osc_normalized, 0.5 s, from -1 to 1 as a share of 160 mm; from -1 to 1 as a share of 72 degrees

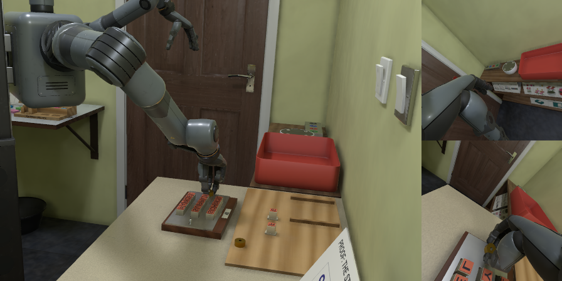R 411 -341 38, 0 -1 -100, 81 58 -1, 19, tips 16 29 123, 25 64 124, 6 65 124, -13 41 58. L 588 148 413, 0 0 -100, -100 0 0, 96, tips 17 13 122, 29 -106 123, 6 -107 125, -18 -107 121. Camera -250 -1318 506, 54 80 -26, 83 -55 5

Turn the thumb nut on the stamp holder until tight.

[-0.004, -0.003, 0.001, 0.000, -0.007, -0.349, 0.93, 0.001, 0.030, -0.007, 0.000, -0.012, -0.001, 0.000, -0.013, -0.006, -0.001, 0.005, -0.010, 0.000, -0.001, 0.000, 0.000, 0.000, 0.000, -1.00, 0.000, 0.000, 0.000, 0.000, 0.000, 0.000, 0.000, 0.000, 0.000, 0.000, 0.000, 0.000]
